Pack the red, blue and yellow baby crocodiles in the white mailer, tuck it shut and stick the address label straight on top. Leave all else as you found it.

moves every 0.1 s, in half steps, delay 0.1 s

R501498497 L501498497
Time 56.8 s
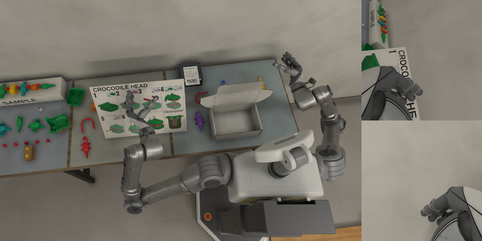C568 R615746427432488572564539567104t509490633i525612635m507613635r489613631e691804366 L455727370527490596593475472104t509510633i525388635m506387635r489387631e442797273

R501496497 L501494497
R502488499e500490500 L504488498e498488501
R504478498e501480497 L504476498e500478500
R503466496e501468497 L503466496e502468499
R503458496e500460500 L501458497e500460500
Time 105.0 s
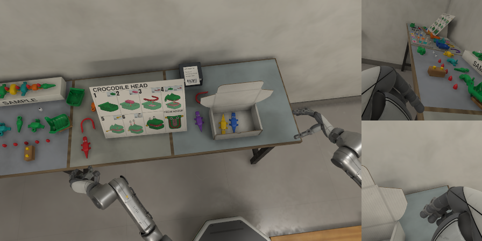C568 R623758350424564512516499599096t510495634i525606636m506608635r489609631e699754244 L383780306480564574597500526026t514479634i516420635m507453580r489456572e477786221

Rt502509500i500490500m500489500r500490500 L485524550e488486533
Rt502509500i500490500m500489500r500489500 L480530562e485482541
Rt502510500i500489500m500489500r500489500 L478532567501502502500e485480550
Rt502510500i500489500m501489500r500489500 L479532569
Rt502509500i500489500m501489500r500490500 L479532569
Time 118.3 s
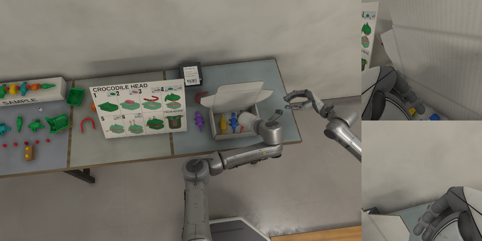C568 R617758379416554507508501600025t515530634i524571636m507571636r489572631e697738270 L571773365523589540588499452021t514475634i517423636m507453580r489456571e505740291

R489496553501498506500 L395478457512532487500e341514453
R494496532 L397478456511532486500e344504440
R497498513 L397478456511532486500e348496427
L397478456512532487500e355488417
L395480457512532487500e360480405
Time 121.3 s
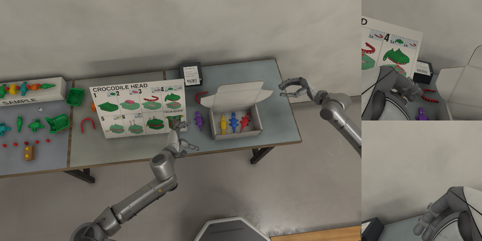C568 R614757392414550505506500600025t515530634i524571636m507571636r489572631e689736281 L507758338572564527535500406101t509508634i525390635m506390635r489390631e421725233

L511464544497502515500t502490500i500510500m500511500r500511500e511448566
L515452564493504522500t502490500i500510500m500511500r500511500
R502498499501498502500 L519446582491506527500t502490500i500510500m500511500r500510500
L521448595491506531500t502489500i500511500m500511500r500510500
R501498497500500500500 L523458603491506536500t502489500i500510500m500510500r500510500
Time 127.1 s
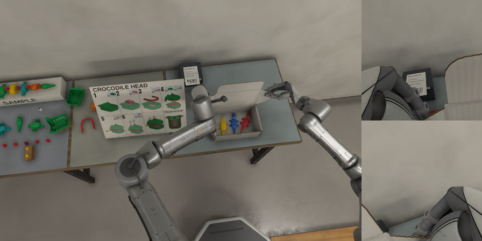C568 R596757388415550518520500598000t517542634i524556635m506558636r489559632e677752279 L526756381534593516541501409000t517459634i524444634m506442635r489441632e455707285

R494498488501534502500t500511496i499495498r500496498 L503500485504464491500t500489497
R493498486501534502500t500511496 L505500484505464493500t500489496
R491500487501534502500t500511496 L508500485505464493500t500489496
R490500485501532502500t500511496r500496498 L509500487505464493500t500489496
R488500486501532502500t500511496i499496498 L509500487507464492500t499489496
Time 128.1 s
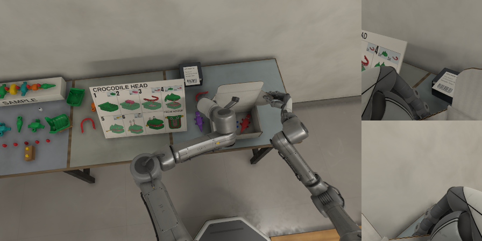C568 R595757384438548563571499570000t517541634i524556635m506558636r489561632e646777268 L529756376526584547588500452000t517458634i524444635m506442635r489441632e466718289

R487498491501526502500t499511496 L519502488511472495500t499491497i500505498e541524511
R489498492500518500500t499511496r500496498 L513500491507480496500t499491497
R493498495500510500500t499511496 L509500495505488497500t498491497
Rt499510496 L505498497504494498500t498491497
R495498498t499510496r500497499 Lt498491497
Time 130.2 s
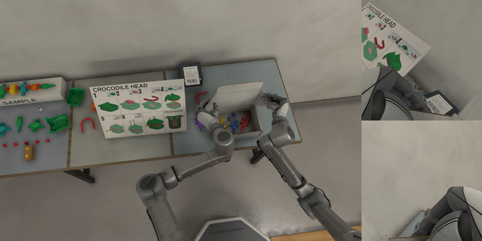C568 R593757382452547574583499555000t517541634i525556635m506558636r489561632e634779267 L529757375532548582593500464019t516467634i525432635m506432635r489427631e467745276

Rt498511496 Lr500504500
Rt498511496r500496498 Lt500498500i500501500m500502500r500499500
Rt498511496 Lt501495500i500504500m500505500r500499500
Rt498511496 Lm500505500
Rt498511496r500497499 Lt501496500i500505500m500501500
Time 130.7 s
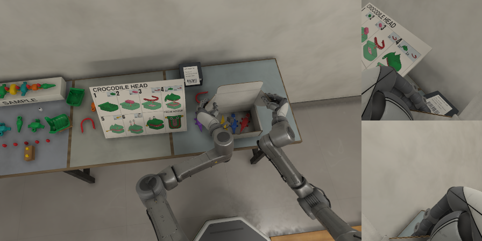C568 R593757382452547574583499555000t517541634i525556635m506558636r489561631e634779267 L529757375532547582593500464016t516466634i525433635m506433636r489428631e467746276

Rt498511496 Lt501496500i500505500
Rt498511496 Li500505500
Rt498510496 Lt501497500i500505500
Rt498510496 Lt501497500i500500499
Rt497510497 Lt501497500i500499499
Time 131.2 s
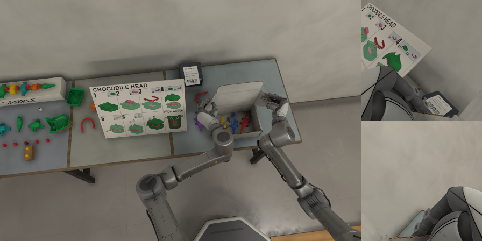C568 R593757382452547574583499555000t517541634i525556635m506558636r489561632e634779267 L529757375532547582593500464007t517460634i525439636m506434636r489428631e467746276

Rt497511497 Lt501497500
Rt497511497 Lt500497500
Rt497511496r500496498 Lt500497500i500499500
Rt497511496 Lt500498499i500502500m500502499
Rt497511496 Lt500495498i499504499m500504499r500501500
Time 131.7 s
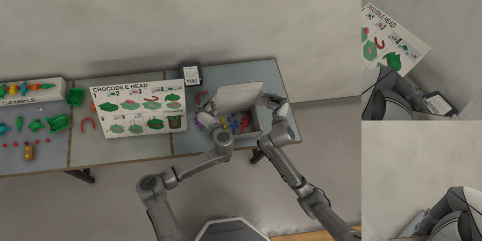C568 R593757382452547574583499555000t517541634i525556635m506558636r489561631e634779267 L529757375532547582593500464004t518455634i525437635m506434636r489428631e467746276

Rt497511496r500497499 Lt500492496i499506498m500505498
Rt497511496 Lt500492496
Rt497511496 Lt500492497r500501500
Rt497511497 Lt500492498
Rt497510497 Lt500492498r500501500
Rt497511496 Lt500492497r500501500
Rt497511496r500496498 Lt500492497
Rt497511496 Lt500493497r500501500
R500498496500502500500t497510496 L501498497t500493497
R495498491500506500500t497511496r500497499e495500503 L504498491500496500500t500493497r500501500e513512500
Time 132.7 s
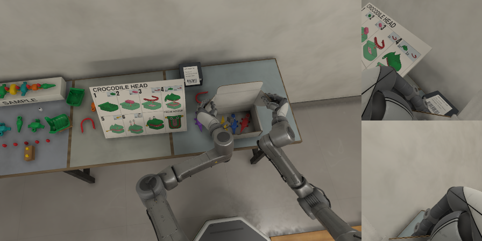C568 R593757383452547574584499555000t517541634i525556635m506558636r489561631e634779267 L529757375532547582593500464000t518454633i525439635m506436635r489430631e467746276

R489498483501508502500t497511497e496500504 L510498484500492500500t500492498e528526497
R479500472503508501500t497510497e502500499 L522500473503490501500t500493498r500501500e543540492
R473504464505508502500t497510497e507500496 L533502468507490501500t500493498r500501500e552548487
R474506466507506501500t497509497i499494498e511502495 L537506470509492500500t499494498i499506498e549546486
R477506473507502501500t496508497i498493497r499500500e509502495 L530506480509496500500t499495498i499508498r500501500e538534487
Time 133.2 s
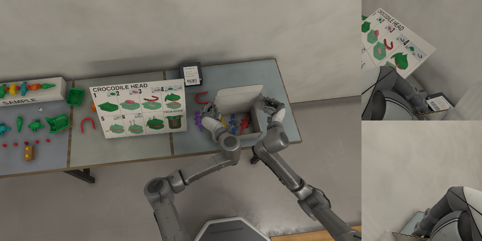C568 R590757377457545578587499549000t517543634i525558636m506558636r489558630e635780266 L533757370525545586596501471000t518452633i525437635m506436635r489431631e474753274

R486504485t496508497r500501500e505500497 L520504490t499495498i499507498r500501500
Rt496508497e502500499 L511502495t499495498m500501500
Rt496509497m500498499 Lt499494497i499509497r500501500
Rt496509497 Lt499494497
R496502497t496509497 L505502497t499494498r500501500
R497506490503498501500t496509497 L506504490503502501500t499494498r500501500e504512491
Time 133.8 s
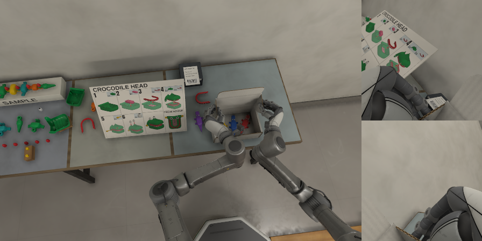C568 R588758374457542580588497548000t517542634i525559636m506558636r489559630e637780265 L536758369524542587596502473001t518453633i525435636m506437635r489433631e478758272

R496510479504498500500t496508497 L506510481t499494498e506524481
R497516468506498499500t496508497 L506516468505504502500t499494498r500501500e505536466
R498522461509496500500t496508497 L507522461511504504500t499494498e506544454
R499528458511496499500t496509497 L508528458511504504500t499494498r500501500e509548446
R499534458510496497500t496509497 L509534460511504504500t499494497e510548445
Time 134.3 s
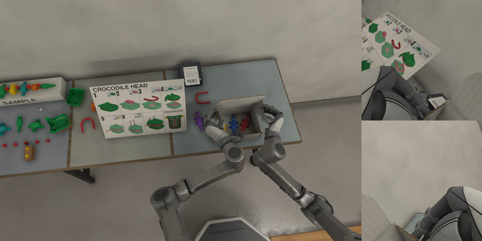C568 R588760369457538582588495548000t517542634i525560636m507558636r489559630e639783258 L536760363524538589596505472001t518454633i525436636m506437635r489434631e479764266

R499538462510496497500t496509497 L503538462511504504500t499494497r500501500e507546443
R501540466510496497500t496508497 L501540466510504506500t499494498m500502499e506544441
R499542471510494497500t496509497 L501542470509504504500t499494498r500501500e509540442
R498544474510494497500t496509497 L501542475509504504500t499494498i498509497e510536445
R496538479505496497500t496509497 L502538481t499493498r500501500e511528456
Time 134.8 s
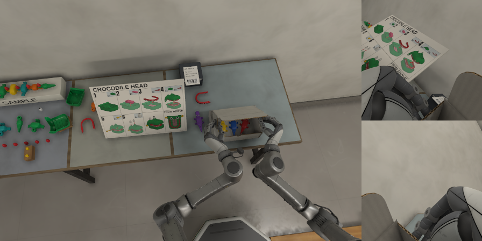C568 R590769360456531584586489549001t517542634i525560636m507558636r489559630e645787246 L537769354525531592595511470001t518455634i525436635m506439634r489435631e481776251

R497530486t496509497 L500530487t499493497e511518470
Rt496509497 L501516493t500492497r500501500e506508486
R496506497t496509497 Lt500492497e503502496
Rt496509497i498490497m500499500 Lt500492497
R497502499t496509497 Lt499492497r500501500
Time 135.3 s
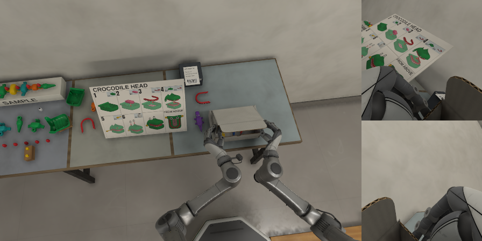C568 R590775357455529585586487550001t517542634i525560636m507557635r489559630e647788242 L537775351526529592594513470001t518455634i525437635m506439634r489437631e483780244

Rt497507498i499492498 Lt500494498i499506498
R496498502t499502499i500498499m500500499 L500498500t500498499i500502499
R496494502t500500499i500501500 L501494502t500501500i500499500r500499500
R497490504t500500499m500501500r500501500 L500490504m500499500r500498500
R498486505498500501500t500499500i500501499m500501500r500502500 L500486504498500501500t500501500i500499500m500498500r500498500
R498484505i500501499m500502500r500502500 L500484504497500499500t500501500m500498500r500498500
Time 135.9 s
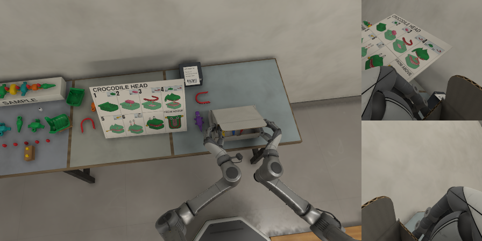C568 R589774358455529584585487550003t517540634i525562637m507558635r489560630e647788242 L537774352526529592594513470003t517456634i525435635m506439634r489436631e484780244

R498484505498500501500t499497500i500503499m500504500r500504500 L498484505t500503500i500497500m500496500r500496500
R500484504t499494500i499507500m500508500r500507500 L498484505t498509500i500493500m500493501r500493500
R500484504497500499500t499491500i500509500m500510500r500510501 L498484505499500498500t498513500i500490500m500490501r500491500
R499488503t498491500i500509500m500510500r500510501 L499486503i500493500r500494500
R501490502i500505500 L498490501t499507500i500497500m500497500r500498500
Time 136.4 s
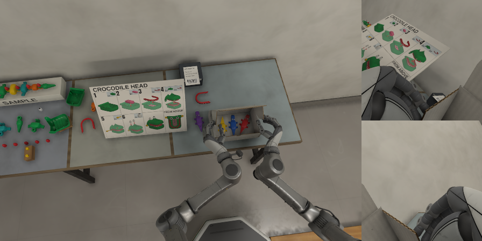C568 R589770360455531584586488550020t516533634i525570636m507568635r489569631e645787245 L536770354526531592595511469023t516467634i525426635m506429635r489427631e484779246

R500494500i500501500r500502500 L500494500i500501500
Re502498508 Li500503500
L499498498
hold
Le497494508
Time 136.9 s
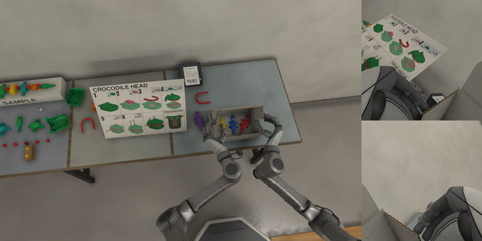C568 R589770360455531584586488550028t515529634i525573636m507573635r489573631e646787246 L536769354526531592595511469028t515471634i525427635m506427635r489427631e484779247

L501498497e481480525
Le465464542
Le459454552
Le464454549
hold
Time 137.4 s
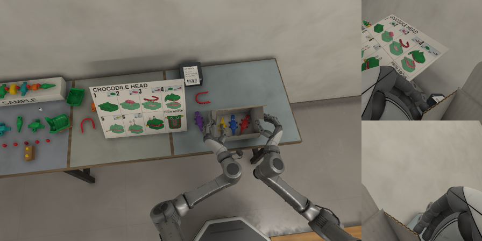C568 R589770360455531584586488550028t515528634i525573636m507573635r489573631e646787246 L536769354526530592595511470028t515471634i525428635m506427635r489427631e478773253

L499498498498500501500
hold
hold
hold
R502498486t500498500i500502500m500502500r500502500 L502498486t500499500i500501500r500501500e504512487
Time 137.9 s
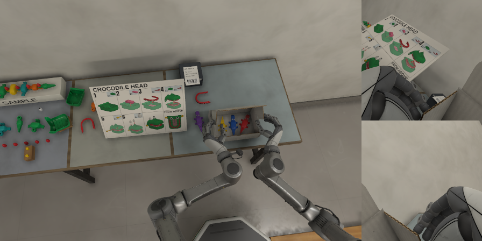C568 R589770360455531584586488550028t515528634i525573636m507573635r489573631e646787246 L536769354526531592595511470028t515471634i525428635m506427635r489427631e476770257

R506496472t499495500i500506500m500506500r500506500 L501496470t500498500i500502500e511526468
R512492453t499492500i500509500m500509500r500509500 L496494453t500494499i499504499m500501500e515540445
R521488444t498490500i500510500m500511500r500510500 L490488440t500502500i499500500m500499500e503536440
R544480446t498489500i500511500m500511500r500511500 L467476436t500498500i500501500m500501500e476518447
R563472461500496500500 L454460445501500502500t500502501i501498501e456500466
